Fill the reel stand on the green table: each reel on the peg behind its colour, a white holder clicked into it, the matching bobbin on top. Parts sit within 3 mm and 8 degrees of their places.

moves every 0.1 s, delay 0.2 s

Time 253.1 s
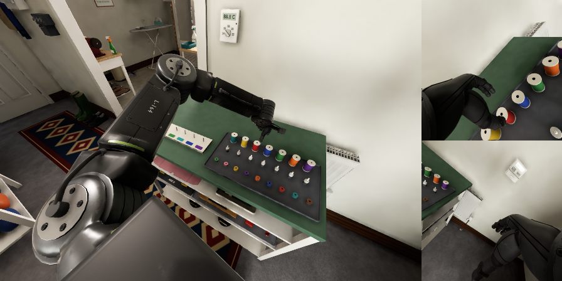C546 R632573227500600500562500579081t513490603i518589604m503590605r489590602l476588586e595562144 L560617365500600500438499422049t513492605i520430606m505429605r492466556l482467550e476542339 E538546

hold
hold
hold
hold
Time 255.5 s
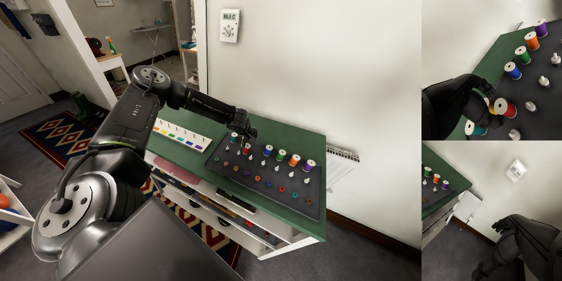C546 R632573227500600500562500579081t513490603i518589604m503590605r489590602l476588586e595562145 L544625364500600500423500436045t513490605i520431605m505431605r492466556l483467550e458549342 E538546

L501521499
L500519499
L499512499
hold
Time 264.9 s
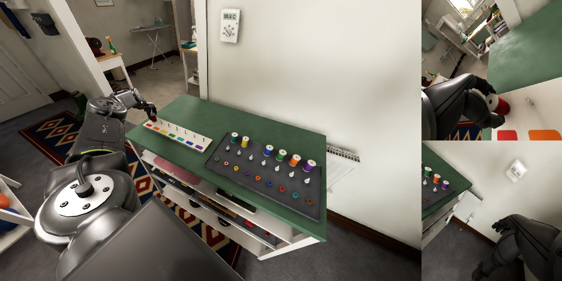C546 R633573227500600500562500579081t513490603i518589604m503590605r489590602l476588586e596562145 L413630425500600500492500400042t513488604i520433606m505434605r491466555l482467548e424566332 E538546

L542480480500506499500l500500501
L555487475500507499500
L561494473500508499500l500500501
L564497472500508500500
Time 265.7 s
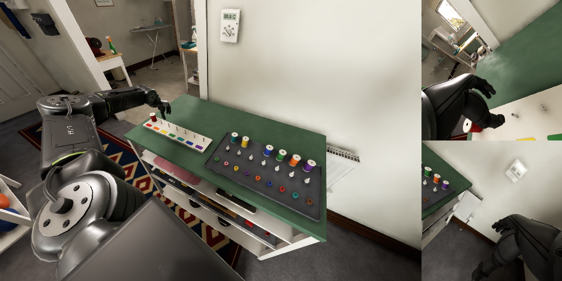C546 R633573227500600500562500579081t513490603i518589604m503590605r489590602l476588586e596562145 L440621413499600501479501402041t513488604i520433606m505434605r491466555l482467550e409558323 E538546

L563500472500507499500
L563500472500507499500
L563499472500507499500e516494514
L563499472499508500500e522493516
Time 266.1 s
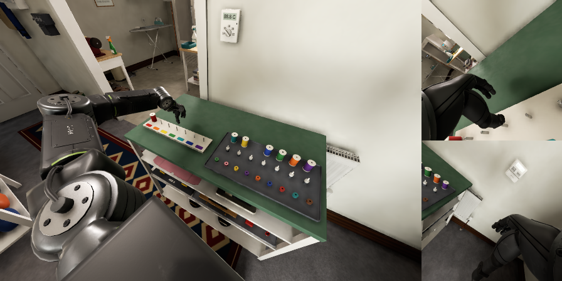C546 R633573227500600500562500579081t513490603i518589604m503590605r489590602l476588586e596562145 L462621404500600500470500405041t513488604i520433606m505434605r491466555l482467550e411557324 E538546

L563499472499508500500e526492517
L562500472499508500500e527494518
L562499473500508499500e530494518
L562499472500508499500
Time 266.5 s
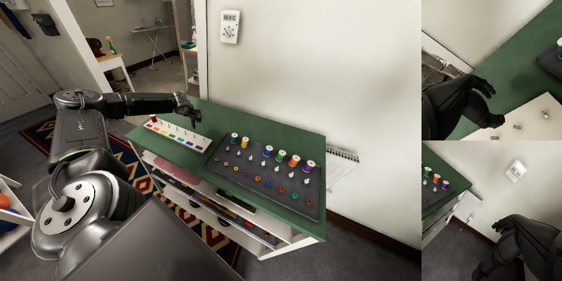C546 R633574227500600500562500579081t513490603i518589604m503590605r489590602l476588586e596562144 L484622394500600500462500408041t513488604i520433606m505434605r491466555l482467550e417556329 E538546

L562499472500507499500
L562499472500507500500
L562499473500507500500e546496517
L562499473500508500500e549494515
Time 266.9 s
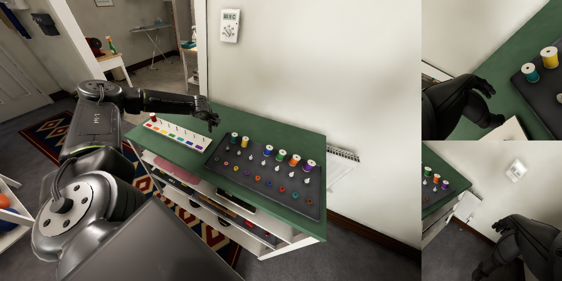C546 R633573227500600500562500579081t513490603i518589604m503590605r489590602l476588586e596562145 L506621385500600500454500411041t513488604i520433606m505434605r491466555l482467550e428554336 E538546

L562500473500508499500
L562499472500508499500
L562499472500508499500
L561499473500507500500
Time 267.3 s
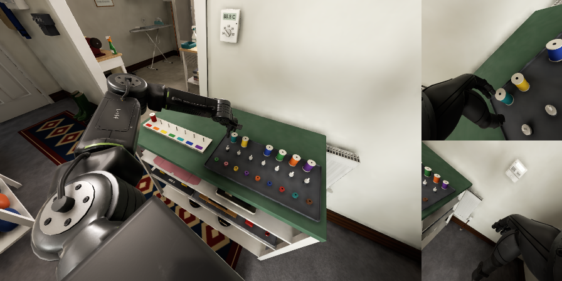C546 R633573227500600500562500579081t513490603i518589604m503590605r489590602l476588586e596562145 L527621376500600500446500416041t513488604i520433606m505434605r491466555l482467550e444552341 E538546

L561499473500507500500e557502501
Re501499501 L562499473500507499500e556499497
L562499472500508499500
L561500472500508499500
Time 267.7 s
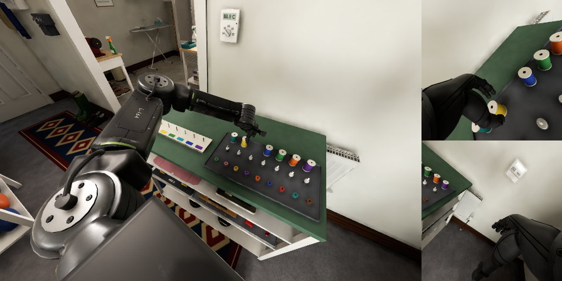C546 R633573227500600500562500579081t513490603i518589604m503590605r489590602l476588586e595562144 L549621366499600500439500421041t513488604i520433606m505434605r491466555l482467550e463553342 E538546

L561499473500508499500
L561499473500507499500e557507482
L560500474501507499500e556507478
L557502475501507499500
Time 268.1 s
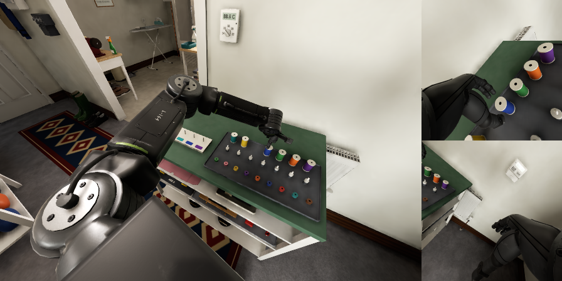C546 R632573227500600500562500579081t513490603i518589604m503590605r489590602l476588586e595562145 L571621357499600500432499427041t513488604i520433606m505434605r491466555l482467550e482554339 E538546

L548506479501506499500
L534510485500505499500
L520511492
L508507497
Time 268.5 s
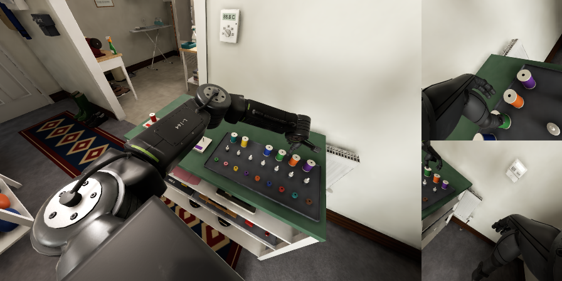C546 R632574227500600500562500579081t513490603i518589604m503590605r489590602l476588586e595562145 L589622349499600500426499432041t513488604i520433606m505434605r491466555l482467550e500557331 E538546

hold
hold
hold
hold
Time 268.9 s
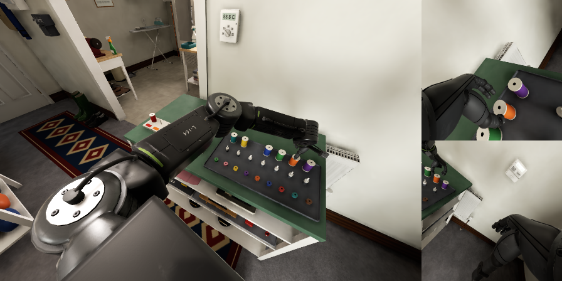C546 R632574227500600500562500579081t513490603i518589604m503590605r489590602l476588586e595562145 L596625346500600499424499435041t513488604i520433606m505434605r491466555l482467550e505561328 E538546

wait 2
L497499500
hold
L497499500
hold
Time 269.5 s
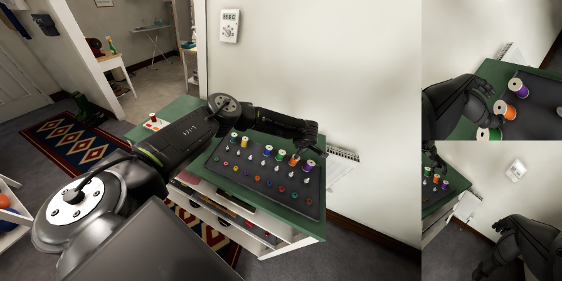C546 R632574227500600500562500579081t513490603i518589604m503590605r489590602l476588586e595562145 L596625346500600500424500435041t513488604i520433606m505434605r491466555l482467550e505561328 E538546

hold
hold
L498508500
L498516500
L498520500
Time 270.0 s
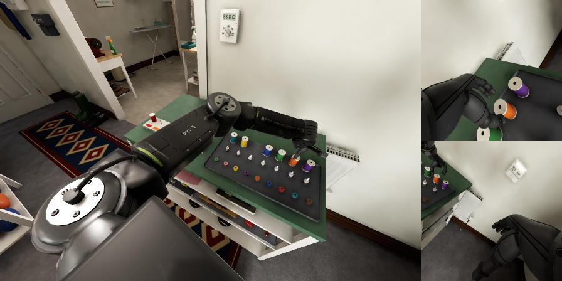C546 R632574227500600500562500579081t513490603i518589604m503590605r489590602l476588586e595562145 L596625346500600500424500435041t513488604i520433606m505434605r491466555l482467550e505560328 E538546

L498518500
L498512499
hold
hold
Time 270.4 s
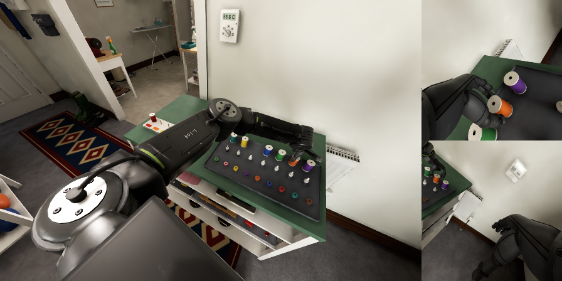C546 R632574227500600500562500579081t513490603i518589604m503590605r489590602l476588586e595562145 L596632346500600500424500435041t513488604i520433606m505434605r491466555l482467550e505564328 E538546

hold
Lt500497500i500503499m500503500
Lt500495500i500506499m500505500
Lt500495500
Lt500495500i500504500m500505500
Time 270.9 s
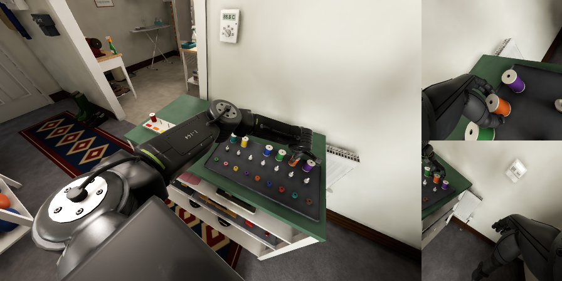C546 R632574227500600500562500579081t513490603i518589604m503590605r489590602l476588586e595562145 L596633346500600500424500435039t513487604i520435605m505435605r491466555l482467550e505565327 E538546

Lt500496500i500504500m500505500
Lt500496500i500504500m500505500
Lt500496500i500504500m500505500
Lt500501500i500502500m500505500
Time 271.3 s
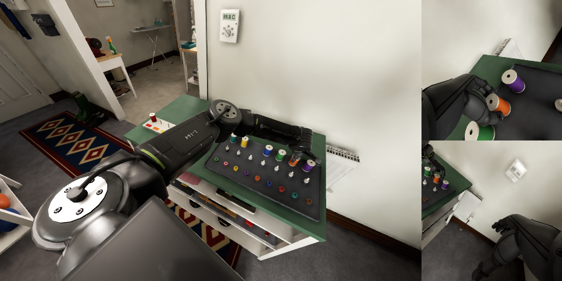C546 R632574227500600500562500579081t513490603i518589604m503590605r489590602l476588586e595562145 L596633346500600500424500435028t513482604i520441605m505442605r491466555l482467550e505565327 E538546

Lt500496499i500501500m500501499
Lt501489497i500503499m500503498r500500498l501500499
Lt502481495i499507498m500506497l501500498
Lt501482495i499508498m500507497r500500497
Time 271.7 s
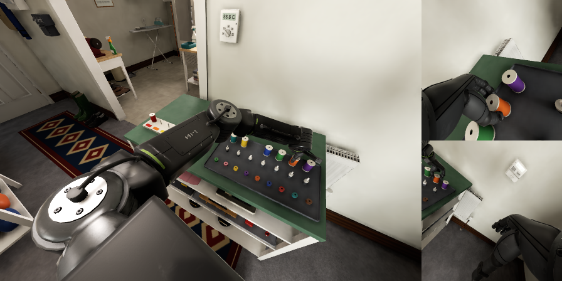C546 R632574227500600500562500579081t513490603i518589604m503590605r489590602l476588586e595562145 L596633346500600500424500435026t513482604i520442605m505444605r491466555l482467550e505565327 E538546

L499497500i499509498m500508497l501500498
L499488500500499500500t501484496r500500498l500500498e500492500
L498477500500498500500r500500498e498485502
L493464502500496500500t502484496r500500498l500500498e493476506
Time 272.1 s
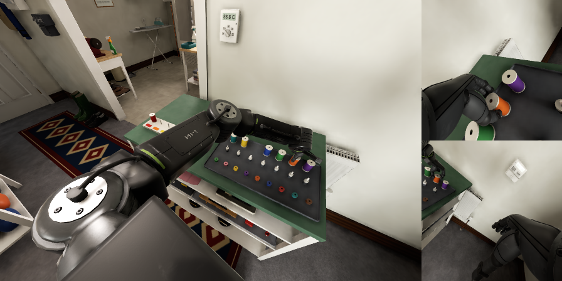C546 R632574227500600500562500579081t513490603i518589604m503590605r489590602l476588586e595562145 L596633346500600500424500435023t512479604i520442605m505444605r492466552l483467547e505565327 E538546

L484457505500494500500e486471510
L467463512500493500500r500500498l500499498
L451476519500492500500
L439489524500492500500
